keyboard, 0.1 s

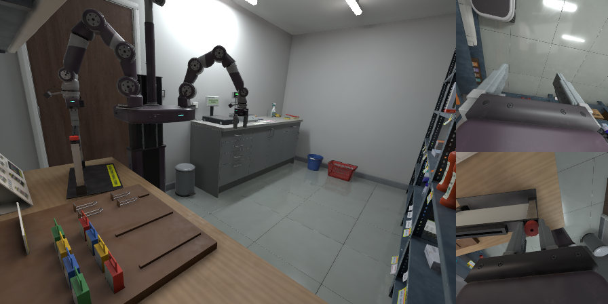R -744 195 1012, 1 100 0, -63 1 78, 28. L 98 212 1391, 0 100 0, 67 0 74, 94. Base. Camera 438, 2 28 96, 100 -7 0

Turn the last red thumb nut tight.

R> x28
